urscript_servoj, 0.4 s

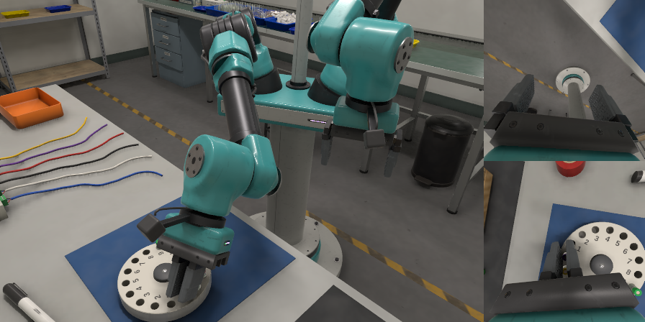R joints -21 83 40 -53 41 -123, 923 54 48, 58 -6 -81, -10 -99 0, 10. L joints -6 37 96 -26 52 23, 654 257 162, 0 0 -100, 0 -100 0, 94. Camera 1232 265 500, -79 -30 -53, -36 93 0
servoj([-0.3636, 1.4424, 0.7019, -0.9239, 0.7117, -2.1553]) # right
rq_move(227) # right
servoj([-0.1077, 0.6378, 1.6828, -0.4459, 0.9105, 0.3995]) # left
rq_move(0) # left

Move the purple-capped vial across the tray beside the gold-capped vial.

servoj([-0.3621, 1.4434, 0.7031, -0.9251, 0.7089, -2.1537]) # right
rq_move(203) # right
